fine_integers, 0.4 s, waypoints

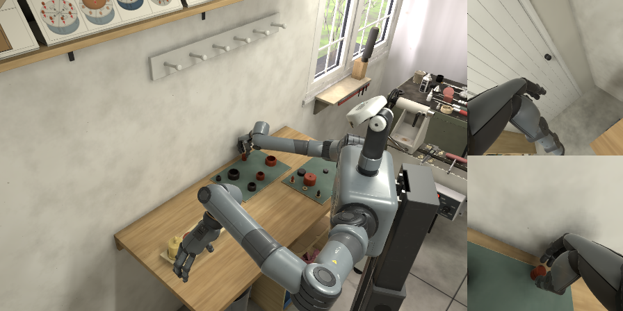R 558 -600 936, 0 0 -100, 72 -69 0, 28, tips 16 24 124, 25 67 124, 6 70 125, -14 43 57. L 507 339 1230, 0 -1 -100, -56 -83 1, 96, tips 17 13 122, 29 -106 123, 6 -107 125, -18 -107 121. Camera 236 1042 2169, 18 -78 -60, -97 -24 2
55840,-59976,93570,28877,12371,81,2761,1634,2441,12359,2538,6739,12429,560,6964,12453,-1354,4278,5721,50730,33922,123036,29978,-9166,73,9600,1686,1264,12196,2906,-10598,12349,560,-10690,12459,-1799,-10703,12099

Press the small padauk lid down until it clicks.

55819,-60071,93869,28880,12369,78,2954,1640,2368,12361,2530,6947,12427,560,6927,12447,-1338,4093,6602,50718,33933,123030,29978,-9168,79,9600,1684,1264,12196,2906,-10598,12349,560,-10690,12459,-1799,-10703,12099
